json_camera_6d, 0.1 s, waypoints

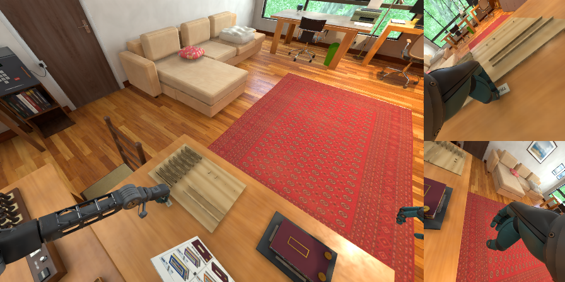R 664 290 534, 1 67 75, -40 -68 61, 33, tips 15 23 124, 24 71 125, 6 71 125, -10 40 66. L -234 298 806, 0 66 75, -72 52 -46, 0, tips 14 -39 125, 17 -48 124, 6 -44 67, -10 -42 60. Base. Camera 818, 0 -66 -75
{"right": {"position": [0.664, 0.290, 0.534], "rotation": [-0.919, 0.300, -0.258, -0.395, -0.684, 0.613], "gripper": 0.033, "thumb": [0.015, 0.023, 0.124], "index": [0.024, 0.071, 0.125], "middle": [0.006, 0.071, 0.125], "ring": [-0.010, 0.040, 0.066]}, "left": {"position": [-0.234, 0.298, 0.806], "rotation": [0.699, 0.534, -0.476, -0.715, 0.523, -0.463], "gripper": 0.000, "thumb": [0.014, -0.039, 0.125], "index": [0.017, -0.048, 0.124], "middle": [0.006, -0.044, 0.067], "ring": [-0.010, -0.042, 0.060]}, "base": [0.000, 0.000, 0.000]}

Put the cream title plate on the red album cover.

{"right": {"position": [0.665, 0.292, 0.533], "rotation": [-0.919, 0.300, -0.258, -0.395, -0.684, 0.613], "gripper": 0.033, "thumb": [0.015, 0.023, 0.124], "index": [0.024, 0.071, 0.125], "middle": [0.006, 0.071, 0.125], "ring": [-0.010, 0.040, 0.066]}, "left": {"position": [-0.234, 0.295, 0.803], "rotation": [0.699, 0.529, -0.481, -0.715, 0.517, -0.470], "gripper": 0.000, "thumb": [0.016, -0.045, 0.124], "index": [0.017, -0.047, 0.125], "middle": [0.006, -0.044, 0.069], "ring": [-0.010, -0.042, 0.061]}, "base": [0.000, 0.000, 0.000]}
